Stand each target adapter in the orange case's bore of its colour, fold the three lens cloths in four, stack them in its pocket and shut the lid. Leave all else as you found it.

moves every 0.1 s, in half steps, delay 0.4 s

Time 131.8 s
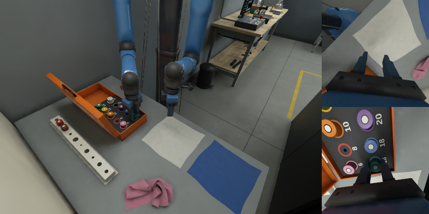C543 R467656400500600501564500577031e452595478 L514637391500600500504500400045e545599462

hold
R500500500500500500514
hold
hold
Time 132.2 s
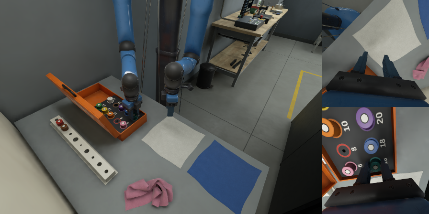C543 R467657400500600501564500577031e452595478 L514637391500600500504500400045e545599462

hold
hold
hold
R500496500
R498486501
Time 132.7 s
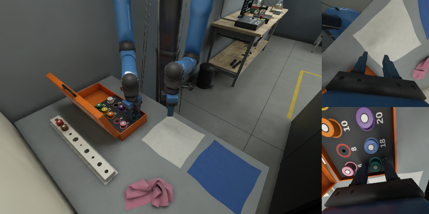C543 R467657400500600501564500577045e452595478 L514637391500600500504500400045e545599462

R497470502
R493454504498500501500
R482444509496500500500
R465442515494500502500
R450444522492500505500
R441446526490500506500
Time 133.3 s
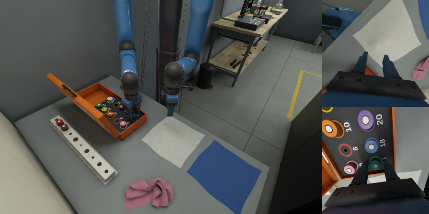C543 R466653400500600500564500577045e451595479 L514637391500600500504500400045e545599462

R437450528490500506500
R437450528490500506500
R437450528490500506500
R436450526489500505500
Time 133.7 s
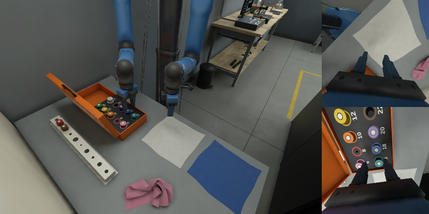C543 R458640404497600494564506577045e449597486 L514637391500600500504500400045e545599462

R434450523489500505500
R433450521490500506500
R430452513489500509500
R427454504490500511500
